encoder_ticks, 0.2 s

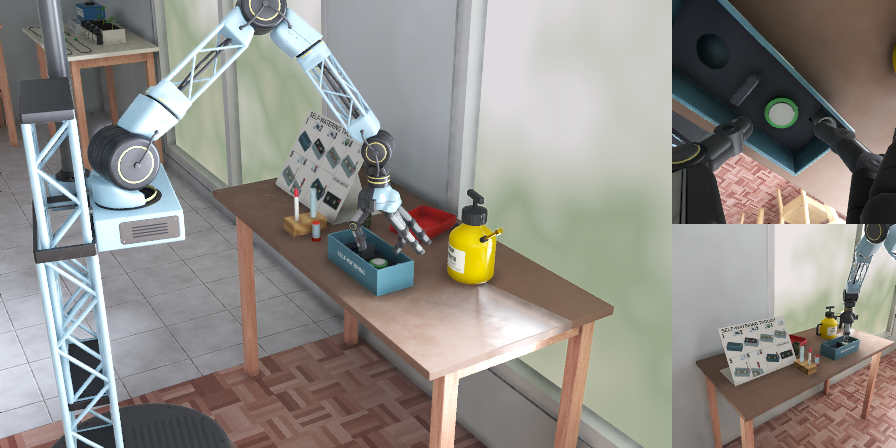R joints -19 47 -29 106 34 34 9, 711 -44 884, 2 -5 -100, 78 -62 4, 74, tips 0 -50 176, 30 125 156, 0 47 178, -30 121 160. Torso joints 561. Base. Camera -65 -1912 1855, 30 86 -41, 94 -33 0
1831,2586,1719,3254,2432,2436,2146,74,0,-50,176,30,125,156,0,47,178,-30,121,160,561,0,0,2048

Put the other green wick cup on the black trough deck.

1814,2566,1710,3239,2399,2468,2140,76,0,-52,176,30,125,157,0,49,178,-30,124,158,561,0,0,2048
